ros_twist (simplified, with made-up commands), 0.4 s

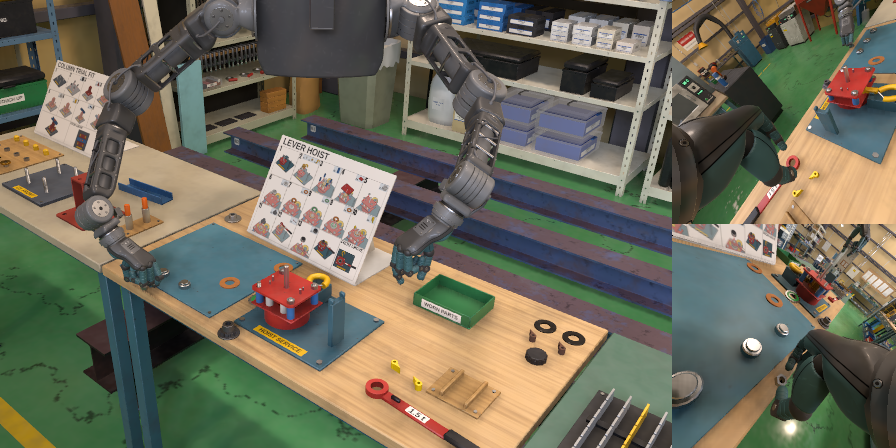R 361 -454 1, 0 0 -100, 40 92 1, 16, tips 17 25 106, 17 69 108, 6 43 74, -10 40 66. L 667 165 215, -1 0 -100, -32 95 1, 17, tips 15 -25 125, 15 -70 125, 6 -43 74, -10 -40 66. Base. Camera 1833 -68 947, -88 6 -46, 6 100 2

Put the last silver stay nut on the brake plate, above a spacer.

right_twist: {linear: {x: -0.001, y: -0.002, z: -0.016}, angular: {x: 0.00, y: 0.00, z: 0.00}}
right_gripper: {position: 0.016}
right_thumb: {thumb_x: 0.000, thumb_y: 0.000, thumb_z: 0.000}
right_index: {index_x: 0.000, index_y: 0.000, index_z: 0.000}
right_middle: {middle_x: 0.000, middle_y: 0.000, middle_z: 0.000}
right_ring: {ring_x: 0.000, ring_y: 0.000, ring_z: 0.000}
left_twist: {linear: {x: 0.000, y: 0.000, z: 0.000}, angular: {x: 0.00, y: 0.00, z: 0.00}}
left_gripper: {position: 0.017}
left_thumb: {thumb_x: 0.000, thumb_y: 0.000, thumb_z: 0.000}
left_index: {index_x: 0.000, index_y: 0.000, index_z: 0.000}
left_middle: {middle_x: 0.000, middle_y: 0.000, middle_z: 0.000}
left_ring: {ring_x: 0.000, ring_y: 0.000, ring_z: 0.000}
cmd_vel: {linear: {x: 0.000, y: 0.000}, angular: {z: 0.000}}
